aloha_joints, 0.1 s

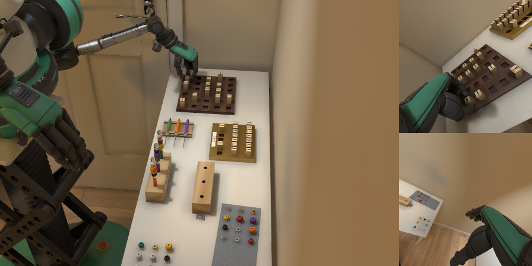R joints 99 79 -45 121 -88 104 -140, 367 -307 479, -1 0 -100, 100 0 -1, 96, tips 15 -12 123, 21 106 124, 4 106 125, -13 107 122, -28 104 102. L joints -23 24 48 109 49 -68 -20, 302 555 45, 0 1 -100, -98 -22 -1, 10, tips 15 -29 125, 15 -65 125, 6 -43 74, -10 -40 66, -22 -39 60. Torso joints 305. Base. Camera 795 -789 1036, -24 71 -66, 95 31 0
[-0.408, 0.417, 0.839, 1.903, 0.848, -1.185, -0.352, 0.11, 0.015, -0.029, 0.125, 0.015, -0.065, 0.125, 0.006, -0.043, 0.074, -0.010, -0.040, 0.066, -0.022, -0.039, 0.060, 1.719, 1.383, -0.792, 2.115, -1.534, 1.819, -2.444, 1.00, 0.015, -0.012, 0.123, 0.021, 0.106, 0.124, 0.004, 0.106, 0.125, -0.013, 0.107, 0.122, -0.028, 0.104, 0.102, 0.305, 0.000, 0.000, 0.000]

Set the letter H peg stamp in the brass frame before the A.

[-0.407, 0.414, 0.836, 1.899, 0.846, -1.179, -0.355, 0.10, 0.015, -0.029, 0.125, 0.015, -0.064, 0.125, 0.006, -0.043, 0.074, -0.010, -0.040, 0.066, -0.021, -0.039, 0.060, 1.719, 1.383, -0.792, 2.115, -1.534, 1.819, -2.444, 1.00, 0.015, -0.012, 0.123, 0.021, 0.106, 0.124, 0.004, 0.106, 0.125, -0.013, 0.107, 0.122, -0.028, 0.104, 0.102, 0.305, 0.000, 0.000, 0.000]
